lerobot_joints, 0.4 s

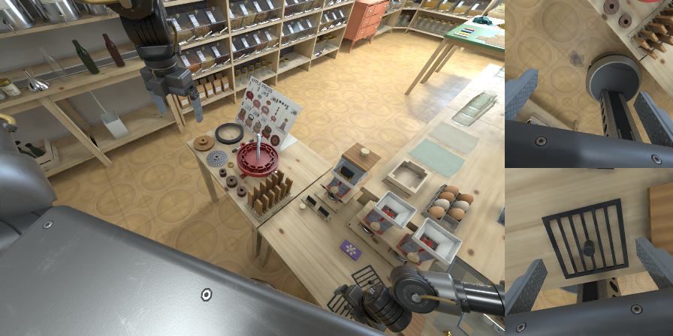R joints 54 45 -122 118 -43 -48 2, 233 -291 48, 0 0 -100, -54 -84 0, 102. L joints 137 45 -129 112 -75 28 150, 471 362 508, 0 0 -100, 0 -100 0, 110. Torso joints 924. Base. Camera 120 25 832, 57 20 -80, 33 -94 0
{"right_j1.pos": 53.7, "right_j2.pos": 44.9, "right_j3.pos": -122.0, "right_j4.pos": 118.0, "right_j5.pos": -43.2, "right_j6.pos": -47.6, "right_j7.pos": 2.1, "right_grip.pos": 93, "left_j1.pos": 136.6, "left_j2.pos": 44.9, "left_j3.pos": -128.8, "left_j4.pos": 112.2, "left_j5.pos": -75.3, "left_j6.pos": 27.7, "left_j7.pos": 149.9, "left_grip.pos": 100, "t1.pos": 924.1, "forward.pos": 0.0, "left.pos": 0.0, "turn_left.pos": 0.0}

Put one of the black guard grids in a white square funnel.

{"right_j1.pos": 50.3, "right_j2.pos": 43.9, "right_j3.pos": -121.7, "right_j4.pos": 112.3, "right_j5.pos": -37.7, "right_j6.pos": -46.4, "right_j7.pos": -3.9, "right_grip.pos": 46, "left_j1.pos": 136.6, "left_j2.pos": 44.9, "left_j3.pos": -128.9, "left_j4.pos": 112.2, "left_j5.pos": -75.3, "left_j6.pos": 27.7, "left_j7.pos": 149.9, "left_grip.pos": 100, "t1.pos": 924.2, "forward.pos": 0.0, "left.pos": 0.0, "turn_left.pos": 0.0}
